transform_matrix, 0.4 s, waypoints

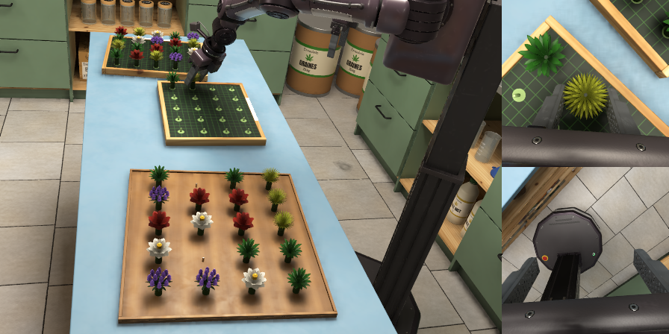R 308 -156 205, 0 0 -100, 0 -100 0, 110. L 679 66 57, 42 -5 -90, -23 -97 -5, 45. Base. Camera -8 1368 780, 27 -77 -57, -90 -42 14
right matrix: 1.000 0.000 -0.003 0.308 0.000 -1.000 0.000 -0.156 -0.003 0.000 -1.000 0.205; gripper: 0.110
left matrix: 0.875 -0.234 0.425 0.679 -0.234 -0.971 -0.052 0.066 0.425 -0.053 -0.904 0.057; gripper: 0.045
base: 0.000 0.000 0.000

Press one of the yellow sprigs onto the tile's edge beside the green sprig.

right matrix: 1.000 0.000 -0.001 0.307 0.000 -1.000 0.000 -0.157 -0.001 0.000 -1.000 0.205
left matrix: 0.875 -0.234 0.424 0.678 -0.234 -0.971 -0.052 0.065 0.424 -0.053 -0.904 0.061; gripper: 0.058
